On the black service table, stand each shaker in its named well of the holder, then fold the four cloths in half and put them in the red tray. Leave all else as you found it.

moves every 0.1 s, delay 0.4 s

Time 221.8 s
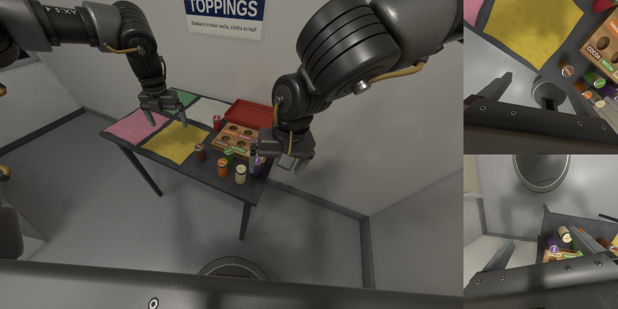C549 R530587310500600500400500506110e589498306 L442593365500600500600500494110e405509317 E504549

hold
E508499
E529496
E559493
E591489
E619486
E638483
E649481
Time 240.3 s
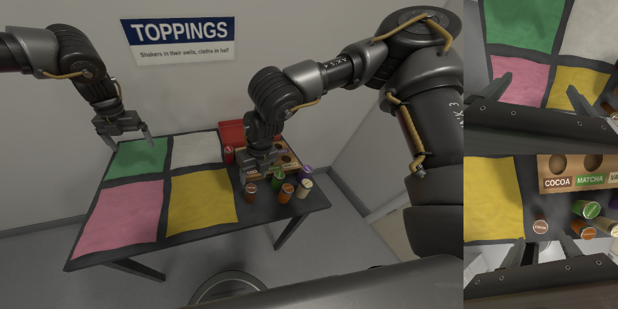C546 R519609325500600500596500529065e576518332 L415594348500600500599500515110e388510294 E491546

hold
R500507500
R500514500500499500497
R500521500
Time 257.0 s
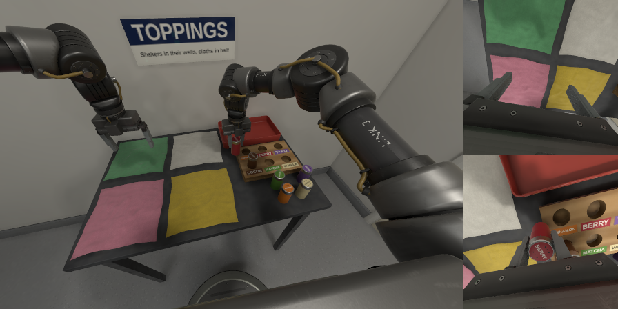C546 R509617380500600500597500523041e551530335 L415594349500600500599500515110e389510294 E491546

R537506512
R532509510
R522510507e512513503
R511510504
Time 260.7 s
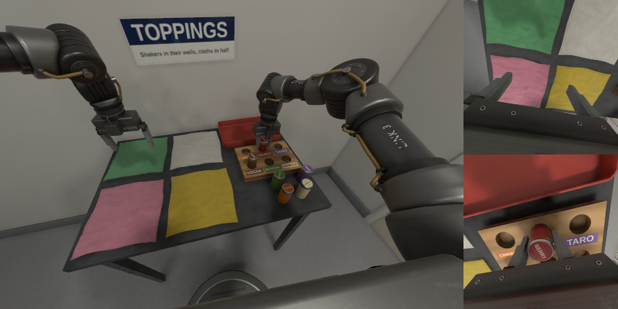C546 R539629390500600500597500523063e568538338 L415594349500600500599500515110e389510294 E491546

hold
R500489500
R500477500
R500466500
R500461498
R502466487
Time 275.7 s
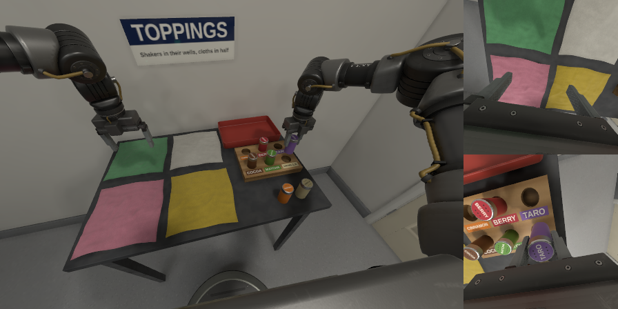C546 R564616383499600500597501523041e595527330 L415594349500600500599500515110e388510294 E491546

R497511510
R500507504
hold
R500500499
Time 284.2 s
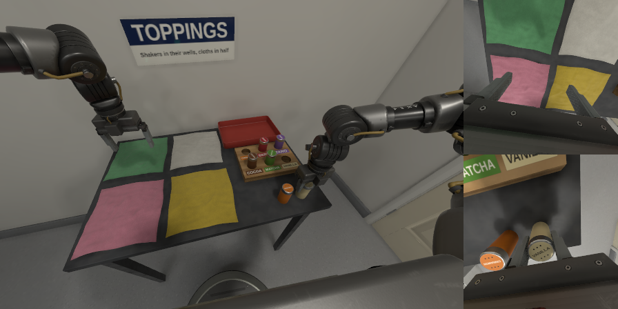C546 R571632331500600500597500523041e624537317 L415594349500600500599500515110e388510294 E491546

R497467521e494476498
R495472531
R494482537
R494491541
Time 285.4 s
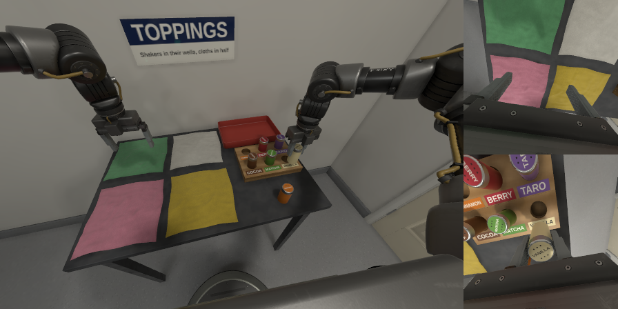C546 R566616366500600499597500523041e606527325 L415594349500600500599500515110e389510294 E491546

hold
hold
hold
R500501500
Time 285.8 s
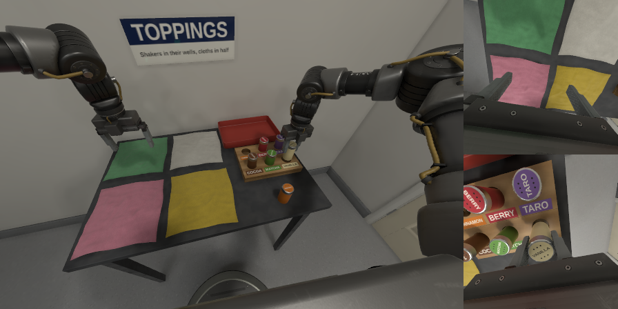C546 R565621372500600500597500523041e602530328 L415594348500600500599500515110e388510294 E491546

R500503500
R500505500
R500506500
R500506499
R500505499
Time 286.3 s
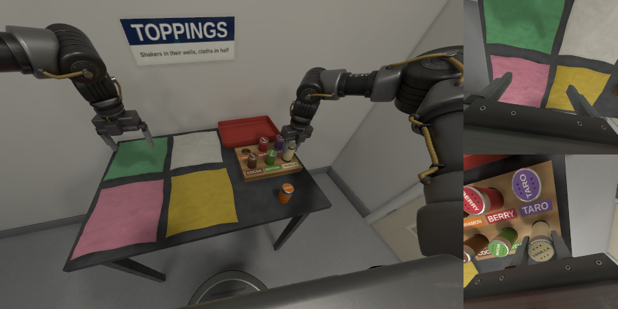C546 R565622373500600500597500523041e602531329 L415594349500600500599500515110e389510294 E491546

R500505500
R500505500
R500505500
R500505500
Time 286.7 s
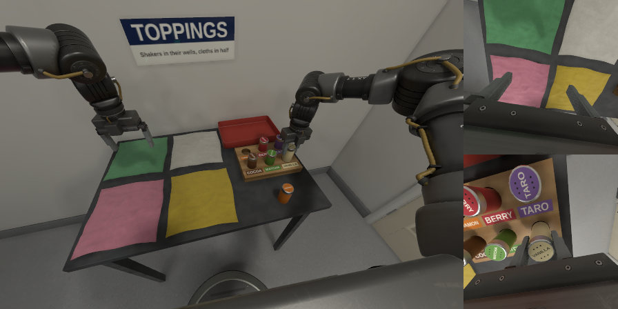C546 R565625373500600500597500523041e602532329 L415594349500600500599500515110e389510294 E491546

R500505500
R500505499
R500506499
R500506500
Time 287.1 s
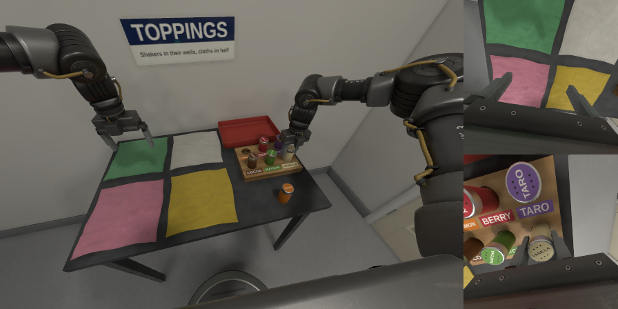C546 R565627373500600500597500523041e602534329 L415594349500600500599500515110e389510294 E491546

R500505500
R500500500
hold
hold
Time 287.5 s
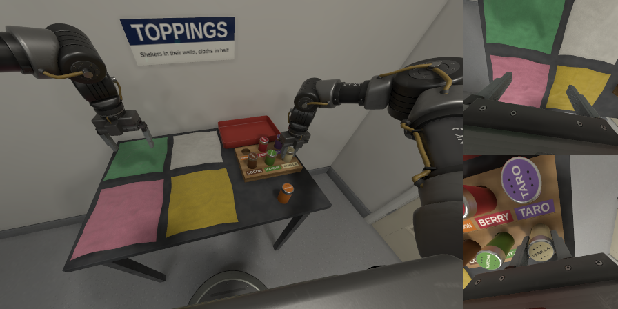C546 R565629373500600500597500523041e601535330 L415594349500600500599500515110e389510294 E491546

hold
hold
hold
R500500500500500500521
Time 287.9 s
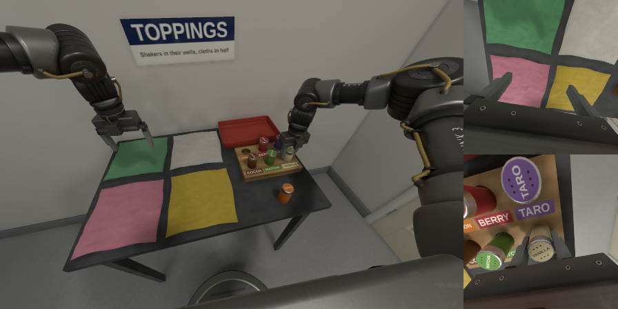C546 R565629373500600500597500523041e601535330 L415594348500600500599500515110e388510294 E491546

hold
hold
hold
hold
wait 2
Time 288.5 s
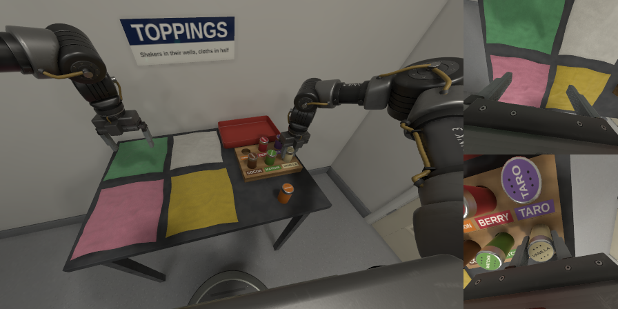C546 R565629373500600500597500523058e602535330 L415594349500600500599500515110e389510294 E491546

hold
R500489500
R500478500500501501500
R500468499
R499463497
R496468488499500500500
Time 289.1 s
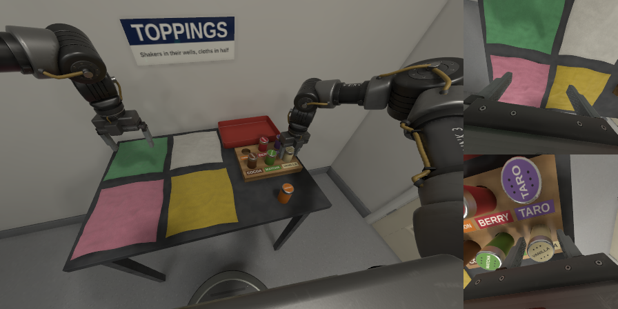C546 R565628373500600500597500523062e602534329 L415594348500600500599500515110e388510294 E491546

R494478477
R492488468e511487490
R490493463e509484489
R489497461e508488491
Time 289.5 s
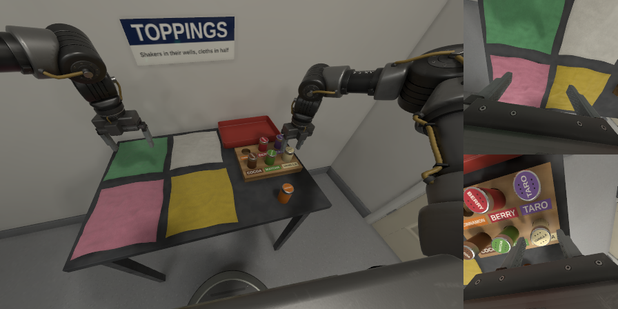C546 R564615372499600500597501522062e604527327 L415594349500600500599500515110e388510294 E491546

R489499460e508494493
R489501460e507497495
R489502461
R489503461
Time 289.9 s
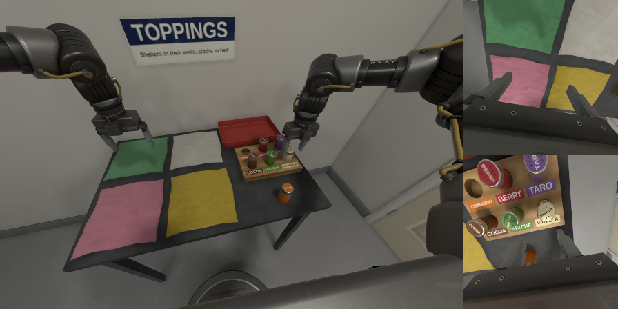C546 R560610356499600500597501522062e608521322 L415594349500600500599500515110e388510294 E491546

R489506461
R490511466
R492514472
R495515482
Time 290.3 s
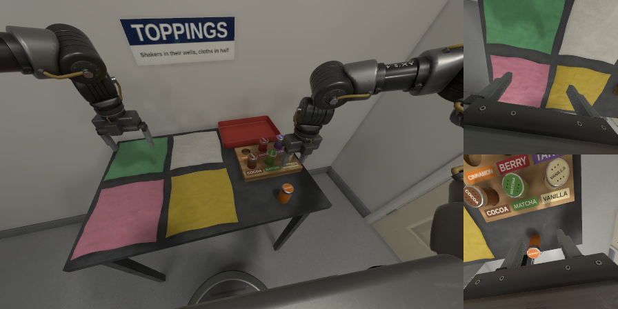C546 R556611340499600500597501522062e610520321 L415594349500600500599500515110e388510294 E491546

R497513492
R499508497
hold
hold
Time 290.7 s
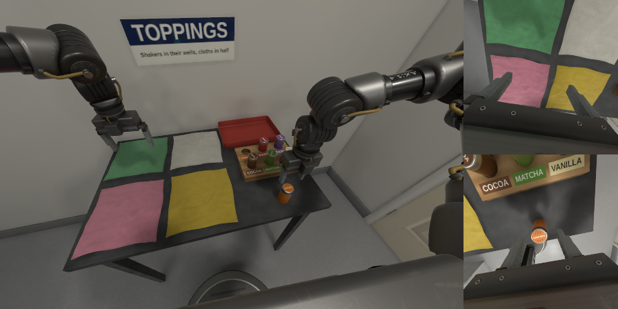C546 R552616326499600500598501522062e608523323 L415594349500600500599500515110e389510294 E491546

hold
R500505500e497500501
R500512500
R500517500
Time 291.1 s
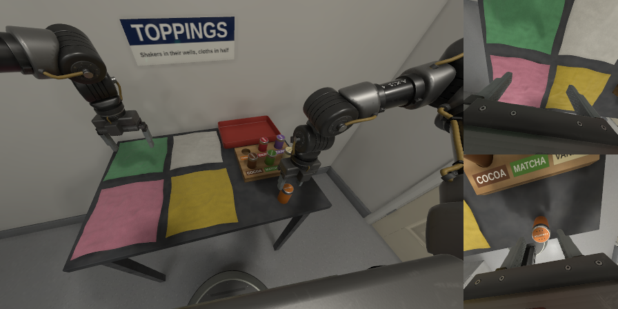C546 R552618325499600499597501522062e608524324 L415594349500600500599500515110e389510294 E491546

R501520500
R501520500
R500518500
R499514500
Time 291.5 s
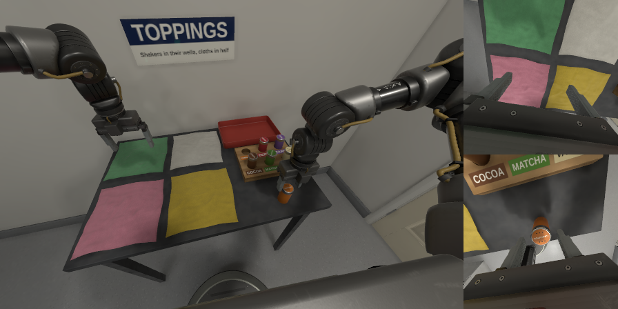C546 R552623326499600499598501522062e607527325 L415594349500600500599500515110e389510294 E491546

R500509499
R500504499
hold
R500500500
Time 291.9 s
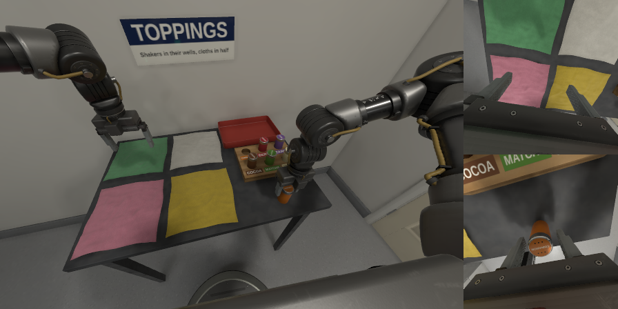C546 R552630326499600499597501522062e606533327 L415594349500600500599500515110e388510294 E491546

hold
R500500500500500499460
R500500500500500499460
R500500500500500500460
R500499500500500500460
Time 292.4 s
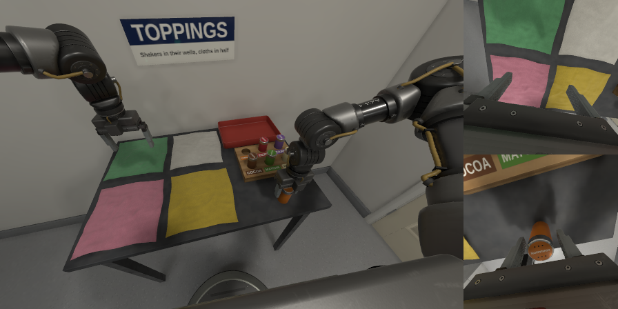C546 R552632325499600499597501522062e606534327 L415594349500600500599500515110e389510294 E491546

R500500500500500500490
R500500500500500500490
R500500499500500500490
hold
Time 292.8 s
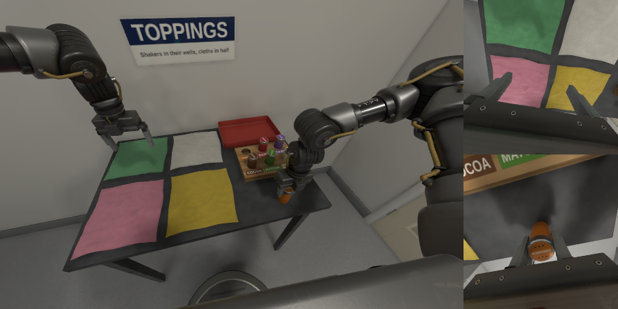C546 R552632326500600499597500522041e605534328 L415594349500600500599500515110e388510294 E491546

hold
hold
hold
hold
R499488501
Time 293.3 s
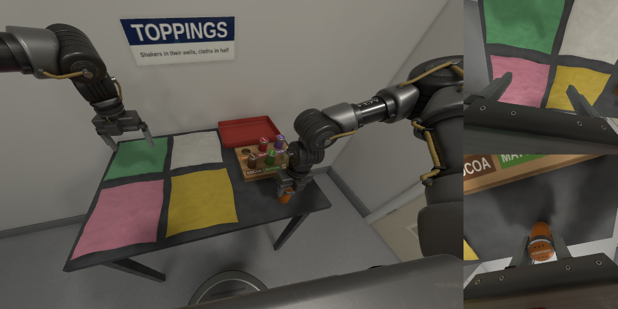C546 R552632325500600500597500522041e605534328 L415594349500600500599500515110e389510294 E491546

R499476502
R497465505e502472491
R495460510e499469490
R490460517e495471492
R487465523500499500500e489477496
R484471529e484481500
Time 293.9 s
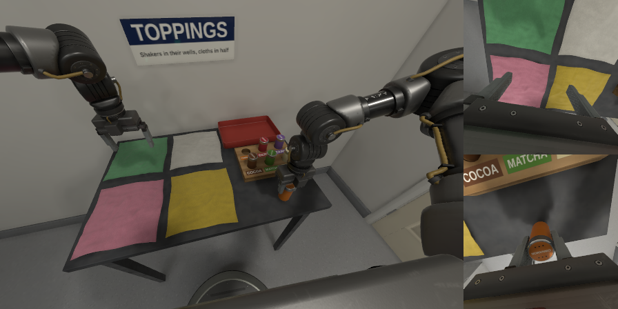C546 R551620327500600500597500522041e606527325 L415594349500600500599500515110e388510294 E491546

R481477533
R479484536
R478489538501500500500
R479495539
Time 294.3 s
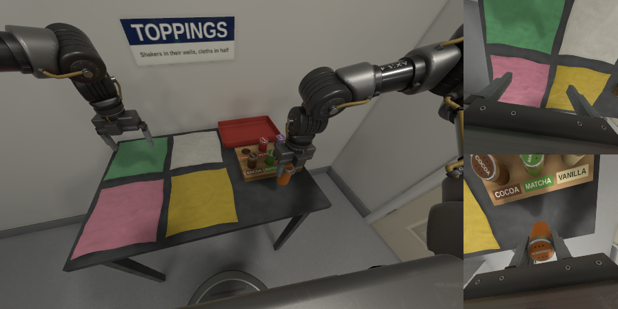C546 R546607336500600499597500523041e602516323 L415594349500600500599500515110e389510294 E491546

R479498539
R478501539
R478503539e462504509
R478508538e460507509
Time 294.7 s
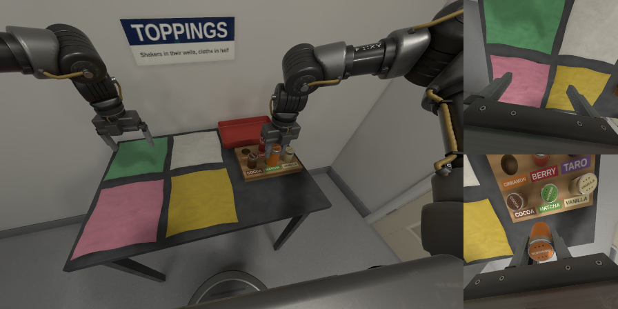C546 R537602352500600499597500523041e590515327 L415594349500600500599500515110e389510294 E491546

R478511538
R480517536
R482524533
R487529524
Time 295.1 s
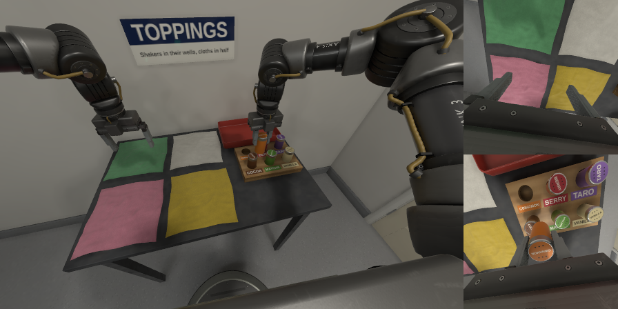C546 R527603369500600499597500523041e573517332 L415594349500600500599500515110e389510294 E491546

R491531516
R496526508
R500518503
R501509501
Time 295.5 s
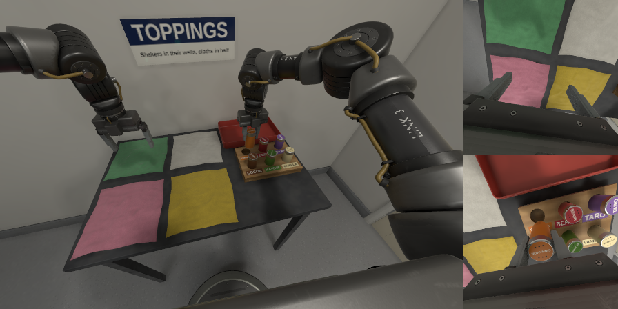C546 R519613382500600499597500523041e557527335 L415594348500600500599500515110e389510294 E491546

R500503500
hold
hold
R500500499
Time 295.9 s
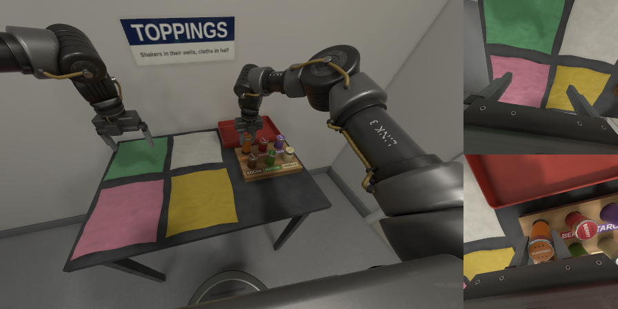C546 R518621385500600500597500523041e554533336 L415594349500600500599500515110e388510294 E491546

R500502499
R501504499
R501505499
R500506500
R500506500
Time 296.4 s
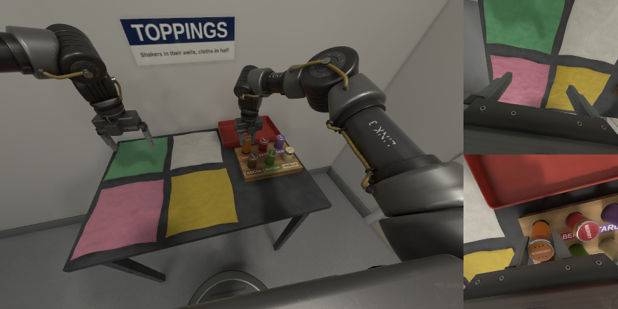C546 R518621385500600500597500523041e554533336 L415594349500600500599500515110e389510294 E491546

R500505500
R500504500
R500505500
R500505499
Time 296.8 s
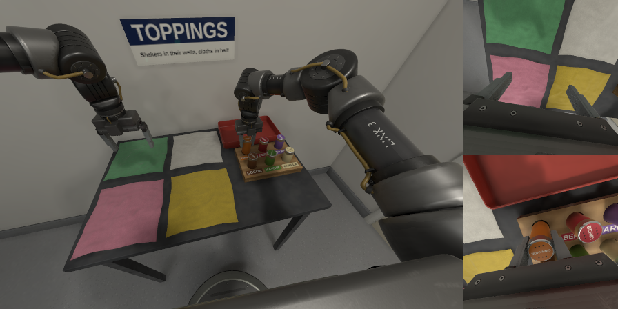C546 R518624385500600500597500523041e554535337 L415594349500600500599500515110e389510294 E491546

R500506499
R500505500
R500505500
R500505500
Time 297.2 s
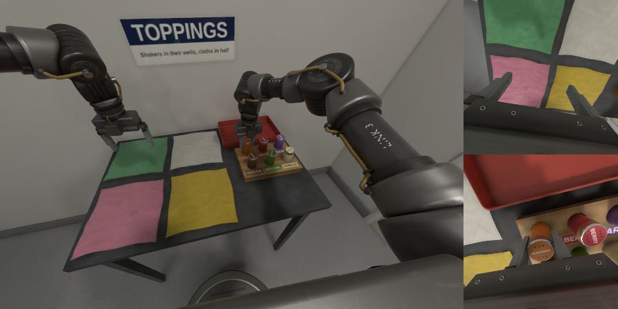C546 R518627385500600500597500523041e554536337 L415594349500600500599500515110e389510294 E491546

R500505500
R500500500
hold
hold
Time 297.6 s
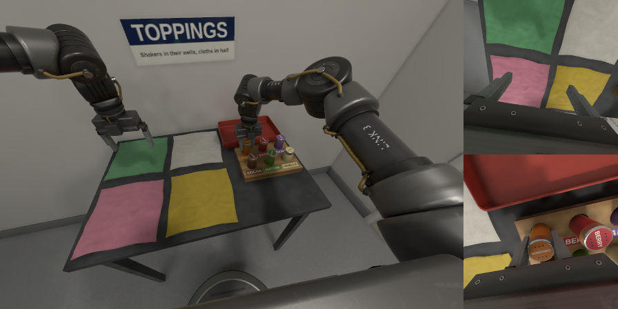C546 R518629385500600500597500523041e554538337 L415594349500600500599500515110e389510294 E491546

hold
hold
hold
R500499500500500500521
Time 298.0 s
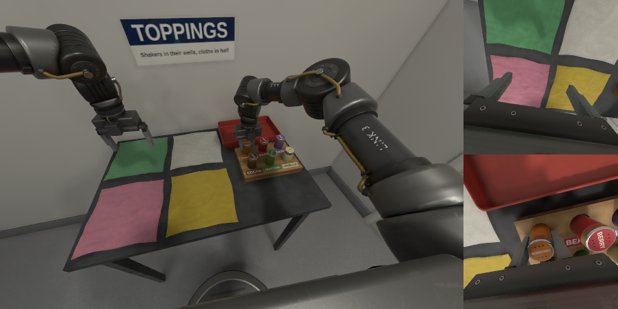C546 R518629385500600500597500523041e554538337 L415594349500600500599500515110e389510294 E491546

R500500500
hold
hold
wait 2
R500494500 L502501497500504500497
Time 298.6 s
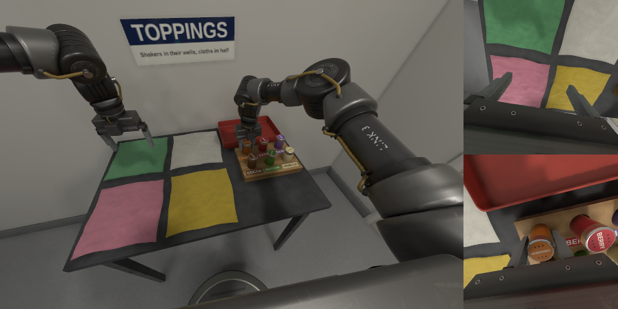C546 R518629385500600500597500523061e554538337 L415594349500600500599500515110e389510294 E491546

R500488499500501500500 L505501495500509500491
R500483499 L507501492500513500500
R500481498500501500500 L509502491500516500495
R499481498500502500500 L510503490500517500500
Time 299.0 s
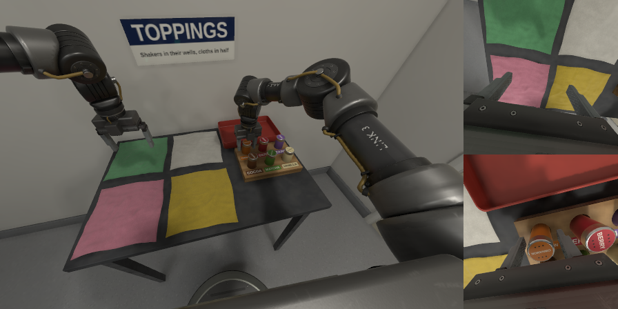C546 R518628385500600500597500523062e554538337 L416594348500600500599500511102e388510294 E491546

R498482498500502500500 L510503490500517500494
R497483498500502500500 L510504490500517500500
R497484497500503500500 L510504490500517500495
R497486495500504500500 L510504490500517500500e502496499
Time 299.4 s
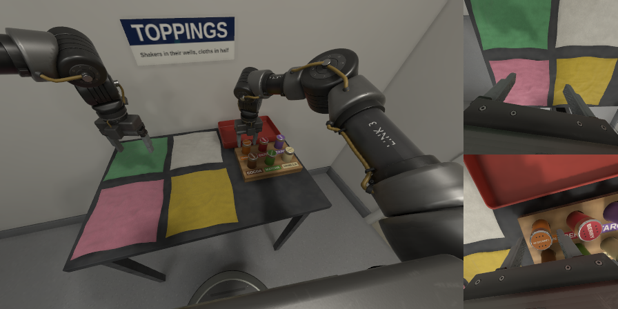C546 R518620384500600500598500520062e554533336 L419595344500600500599500488090e388509293 E491546

R496487495500505500500 L511504490500517500495e503495499
R496489494500506500500 L512504490500517500500
R494491493499506500500 L511504490500516500496
R493492493500507500500 L511504490500517500500
